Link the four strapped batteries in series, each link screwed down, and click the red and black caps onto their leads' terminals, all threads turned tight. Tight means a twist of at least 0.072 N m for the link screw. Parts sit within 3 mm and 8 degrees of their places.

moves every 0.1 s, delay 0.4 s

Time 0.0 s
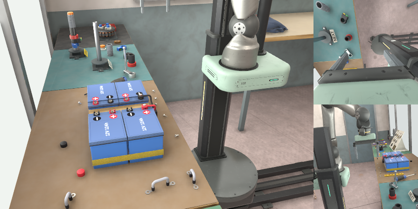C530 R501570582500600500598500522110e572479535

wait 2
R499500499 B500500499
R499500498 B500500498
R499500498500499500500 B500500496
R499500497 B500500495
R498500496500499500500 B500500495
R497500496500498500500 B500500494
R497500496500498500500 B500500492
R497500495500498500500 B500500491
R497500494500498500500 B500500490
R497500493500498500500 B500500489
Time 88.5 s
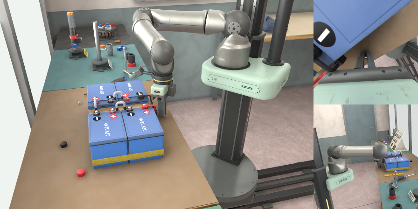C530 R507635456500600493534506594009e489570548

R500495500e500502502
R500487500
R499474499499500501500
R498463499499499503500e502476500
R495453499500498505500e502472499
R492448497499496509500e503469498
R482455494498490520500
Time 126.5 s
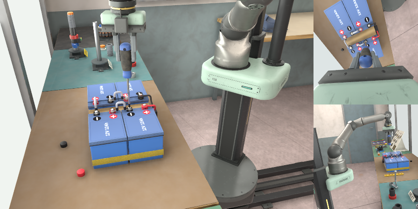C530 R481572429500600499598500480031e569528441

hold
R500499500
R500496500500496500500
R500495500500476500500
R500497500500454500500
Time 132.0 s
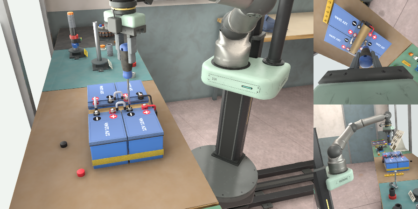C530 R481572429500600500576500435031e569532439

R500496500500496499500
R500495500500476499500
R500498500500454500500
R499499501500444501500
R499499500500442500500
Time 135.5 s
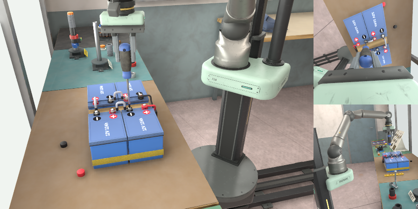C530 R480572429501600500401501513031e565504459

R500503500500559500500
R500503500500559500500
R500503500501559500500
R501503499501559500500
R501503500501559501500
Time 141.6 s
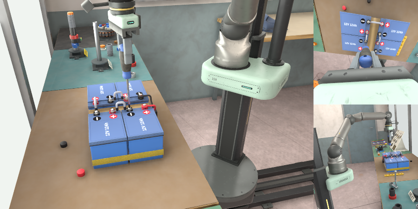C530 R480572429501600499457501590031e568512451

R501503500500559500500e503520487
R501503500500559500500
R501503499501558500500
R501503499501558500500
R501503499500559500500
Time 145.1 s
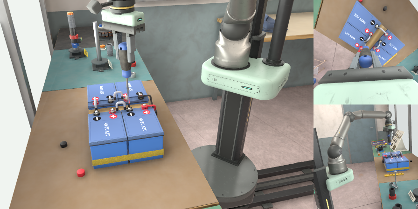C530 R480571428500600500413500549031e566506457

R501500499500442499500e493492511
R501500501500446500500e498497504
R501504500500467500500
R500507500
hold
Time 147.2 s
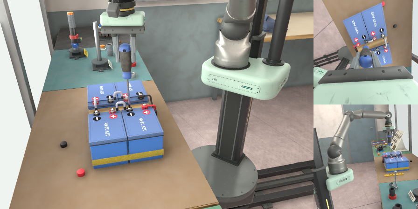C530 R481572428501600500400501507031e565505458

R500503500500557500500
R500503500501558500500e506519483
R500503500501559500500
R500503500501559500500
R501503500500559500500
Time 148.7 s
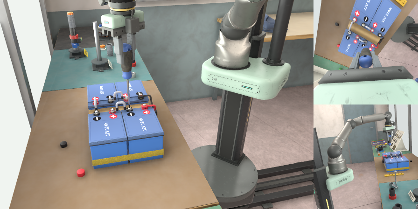C530 R481572429500600500571500571031e569523443

R501503499500558500500e499519491
R501503499500559500500
R501503499500556500500e500506497
R501503499500535500500
R500500500500483500500e499502499
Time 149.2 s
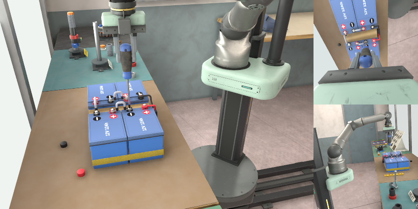C530 R481572429500600500600500503031e569528441

hold
hold
R500500500
R500500500500499500500
R500500500500507500500
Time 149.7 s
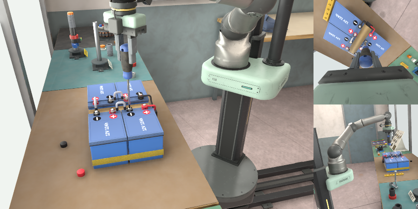C530 R481572429500600500580500440031e569532439

R500502500500525500500e500501500
R500503500500530500500e501496502
R500503500500517500500
hold
hold
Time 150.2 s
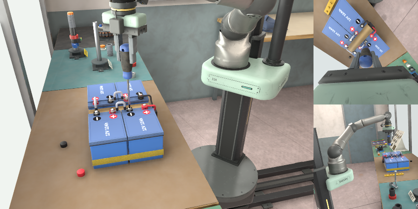C530 R481572429500600500588500452031e569532439

R500499500
R500495500
R500489500
R500482500499499500500
R499472501499487500500
R497477500500472500500
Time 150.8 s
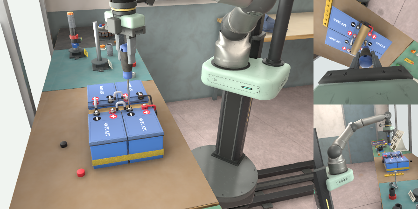C530 R481572429500600500572500431031e569531439

R496488498500458500500
R496496499500449500500
R495500499500446500500
R495501498500445500500
R495500498500445500500
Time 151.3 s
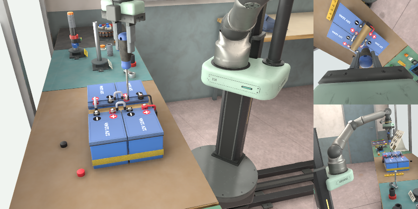C530 R480564429500600500585500447031e568526442

R496500499500445501500e496490507
R495500499500445501500
R495500498500445500500
R495499499500445500500
R496500499500445500500
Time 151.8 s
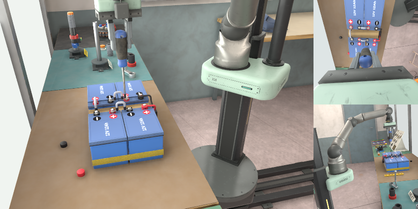C530 R478563428500600500593500536031e565518448

R495500499500445500500
R495500499500444500500
R495499498499445500500
R495499498500445500500
R495500499500445500500
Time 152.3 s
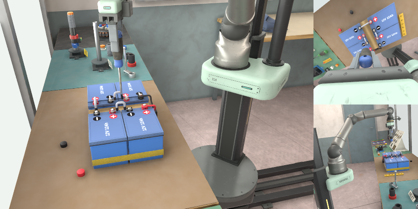C530 R475563427500600500505500600031e562512453

R496500499500445500500
R495499499499445500500
R495500498500445500500e491496507
R495500498500445500500e492497506
R496500499500445500500e491497508
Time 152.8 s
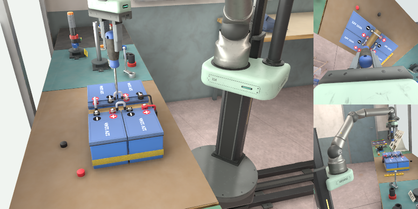C530 R472563426500600500415500553031e557507460

R495500500500446500500e493501504
R496502498500449500500e494502501
R497509498500461500500e495501501
R497514500500475500500e497501500
R499514500500489500500
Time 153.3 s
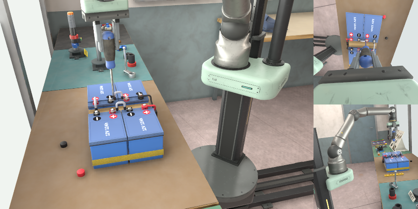C530 R470563426500600500412500452031e552504464

R500510500500497500500
R500506500
R500503500
R500501500
hold
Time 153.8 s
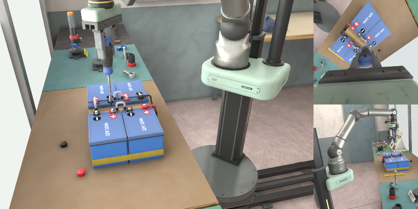C530 R468568425500600500457500410031e550505464

R500500500
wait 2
R501502500
R501504501
R501505500
R500505500500503500500
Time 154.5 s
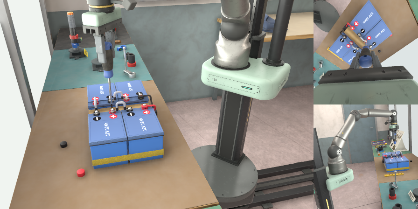C530 R468570425500600500457500410031e550505464

R500504500500524500500
R500504499500546500500
R500504499500555500500
R499504499500556500500
R499504500500556500500
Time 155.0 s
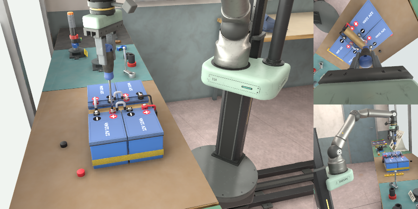C530 R468571426500600500451500413031e550505464

R499504500500557500500
R500504500500557500500
R500503500500557500500
R499503500500557500500
R499503500500557500500e504515487
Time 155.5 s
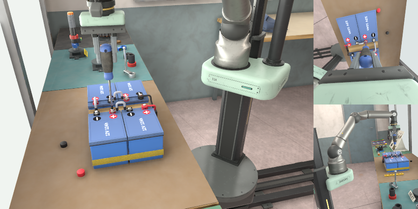C530 R468572426500600500400500497031e552510459

R500503500500557500500
R500503500501557500500
R500503500501557500500
R500503501500557500500
R501503501500557500500
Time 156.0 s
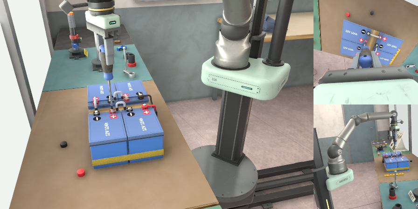C530 R468572426500600499451501587031e554516453

R501503500501557500500
R501503500501557500500
R501503500500557500500
R501503500500557499500
R501503500500557499500e499515491
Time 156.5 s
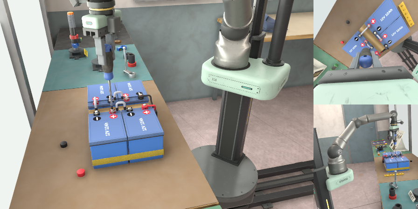C530 R468572426500600499554501584031e555521448

R501503500500557499500
R501503499501553499500
R501503499501533499500
hold
R501503500500502499500
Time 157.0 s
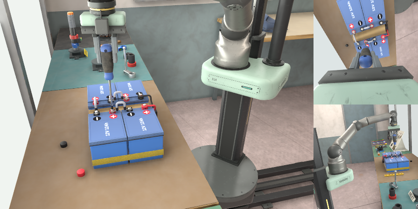C530 R468572426500600499600500492031e556528444

hold
R500502500
R500499500
R501496500500496499500
R501495500500476500500
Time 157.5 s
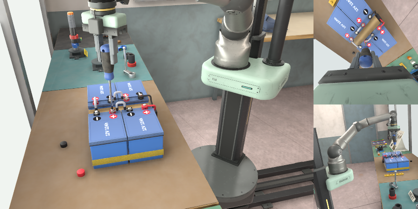C530 R468572426499600500588500453031e556531442

R500497501500454500500
R499499501500444500500
R499500500500443500500e499492505
R499500500500443500500
R499500500500442500500
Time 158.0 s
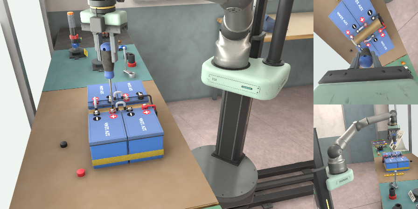C530 R468571426500600500595500468031e556529443

R499499500500442501500
R499499499500443501500
R500500499500443500500
R500500499500442500500
R500500499500442500500
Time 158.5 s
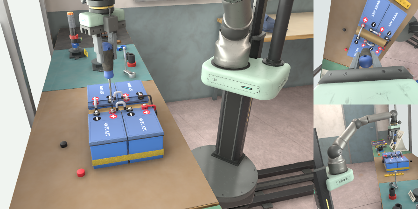C530 R468571426500600500564500577031e555524447

R500500499500443500500e498491507
R500499499500443500500
R500499499500442500500
R500499500500442500500
R501500500500443500500
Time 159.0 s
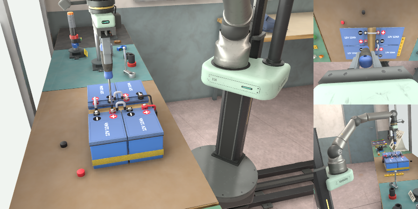C530 R468571426500600500460500592031e554517452

R501500500500442500500
R501500500500442500500
R501500500500443499500
R501500500500443500500
R500499501500443500500e496493510
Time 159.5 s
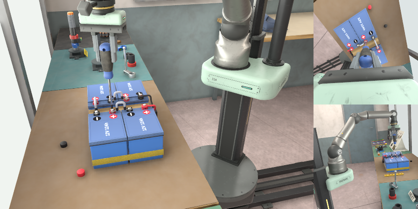C530 R468571425500600500400500506031e553511457

R501500501500446500500
R500504500500467500500
R500506500500493500500
R500505499500523500500
R500503499500546500500
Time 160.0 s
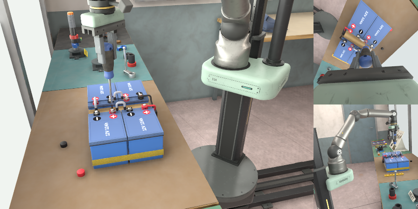C530 R468570425500600500449500414031e551506463

R500503499500556500500
R499503499500558500500
R499503499500559500500
R499503500500559500500
R500503500500559500500e506513486
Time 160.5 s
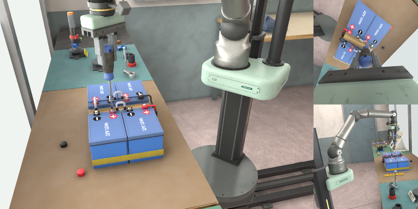C530 R468572425500600500428500431031e551506463

R500503500500559500500
R500503500500558500500
R500503500500558500500
R500503500501559500500
R500503500501559500500
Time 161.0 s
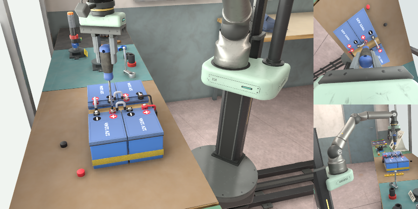C530 R468572426500600500406500534031e553512456

R500503500500559500500
R500503500500559500500
R501503500501559500500
R501503500501559500500e503516489
R501503500500559500500
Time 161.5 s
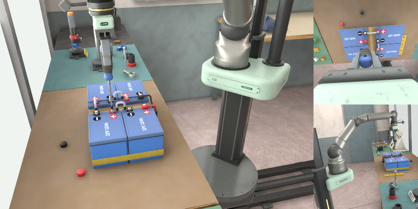C530 R468572426500600499487501599031e555518451

R501503500500559500500
R501503500501559500500
R501503499501558499500
R501503499500558499500
R501503500500555500500
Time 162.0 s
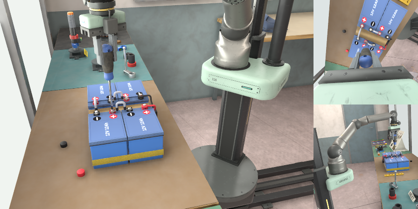C530 R468572426500600499583501556031e556524446

R501503499500535500500e500511494
hold
hold
hold
R501499499
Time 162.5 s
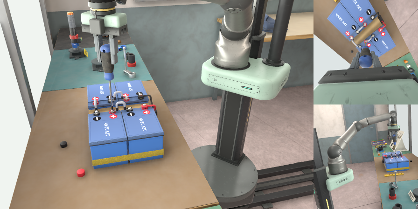C530 R468572426499600499590500457031e556530443

R500496500500497499500
R500495500500476499500
R500497500500454500500
R500499500500445501500
R499500500500443500500
R498500501500442500500
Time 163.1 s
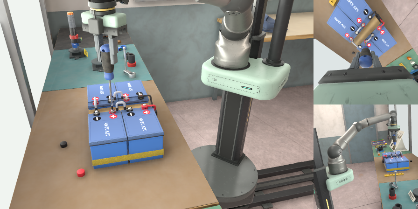C530 R468571426500600500590500455031e556531443

R499499500500442500500
R500499499500442501500e500491505
R499500499500443501500
R500500499500443500500
R500499500500442500500
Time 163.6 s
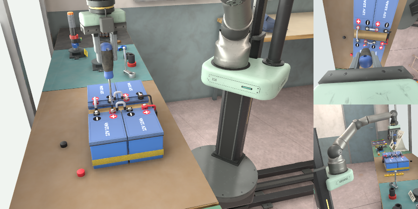C530 R468571426501600500591500542031e555524446

R500500499500442500500
R500500499500443500500
R500499499500443500500
R500499500500442500500
R500500500500442500500e498491508
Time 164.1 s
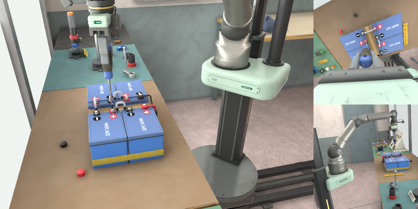C530 R468571426500600500492500600031e555518450

R501500500500442500500
R502500499500443500500
R501499500500443500500
R500500500500442500500
R500500500500442500500
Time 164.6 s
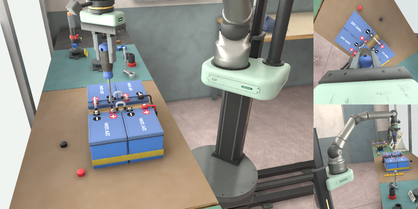C530 R468571426500600500407500538031e553512455

R501500501500443500500
R501500501500447499500
R501503500500467499500
R500507500500493500500
R500505500500523500500
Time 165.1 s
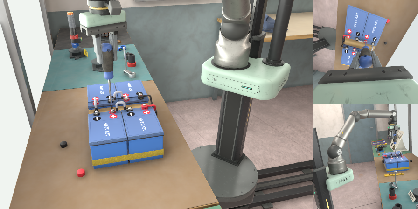C530 R468571425500600500425500434031e551507462

R500503499500546500500
R500503499500556500500e506512485
R499503499500559500500
R499503499500559500500
R499503499500558500500
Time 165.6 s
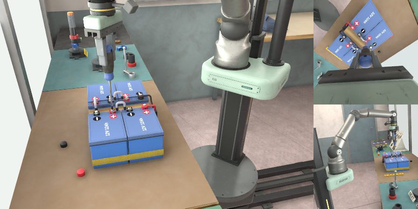C530 R468572426500600500452500412031e550505464

R500503500500558500500
R500503500500559500500
R500503500500559500500
R500503500501559500500
R500503500501559500500
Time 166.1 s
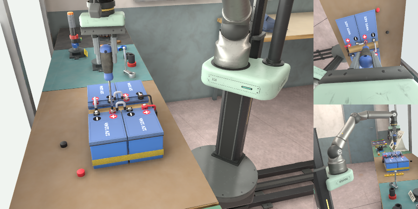C530 R468572425500600500401500490031e552511457

R500503500500559500500
R500503500500559500500e503516487
R500503500500559500500
R501503500501558500500
R501503500500558500500
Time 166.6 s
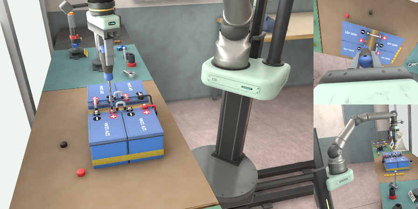C530 R468572426500600500456500590031e554516452

R501503500500559500500
R501503500501559499500
R501503499501558499500
R501503499500559499500
R502503499500559500500
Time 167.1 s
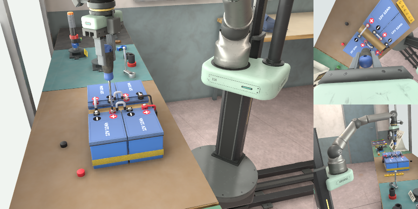C530 R468572426500600499560501580031e556523447

R501503499500555500500e500515492
R501503499500534499500
R500503499500512499500
hold
hold
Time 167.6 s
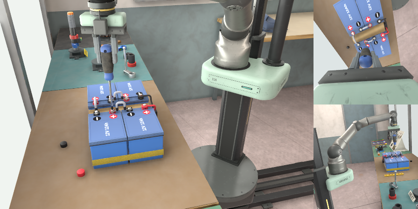C530 R468572426500600499600500492031e556529443

R501499499
R501496499500496500500
R500495500500476500500
R499497501500454499500
R499499501500445500500
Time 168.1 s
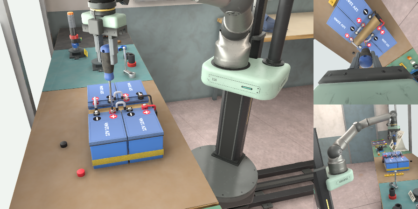C530 R468572426500600500589500453031e556531442

R500499500500443501500
R500500499500442501500
R499500500500442500500e499492505
R499500500501443500500
R499499499500443500500
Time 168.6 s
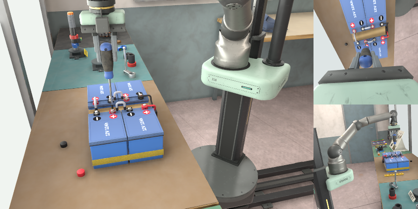C530 R468571426500600499598500521031e555527445

R499499499500442500500
R500500500500442500500
R500500499500443500500
R500499499500443500500
R500500499500442500500
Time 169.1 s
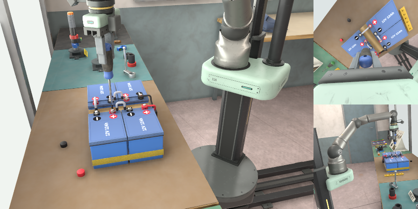C530 R468571426500600500525500597031e555522448

R501500499500442500500
R500499500499443500500
R500499500499443500500e498491509
R501500500500442500500
R501500499501442500500
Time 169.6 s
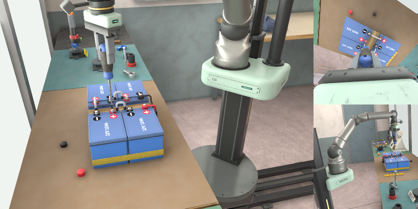C530 R468571425500600500433500574031e554515453

R501500501500443500500
R501500501500443500500
R501499500500443500500
R500500500500446500500
R500503500500467500500
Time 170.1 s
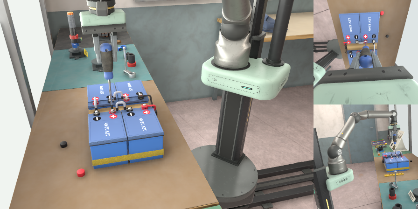C530 R468571425500600500407500462031e552510459

R501507500500493500500
R500506500500523500500
R499503500500546500500
R499503499500556499500
R500503499500559500500
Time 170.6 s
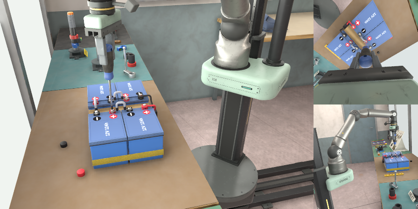C530 R468572425500600500466500406031e550505464

R500503499500559500500e507512484
R500503499500559500500
R499503500500559500500
R499503500500558500500
R500503500500558500500
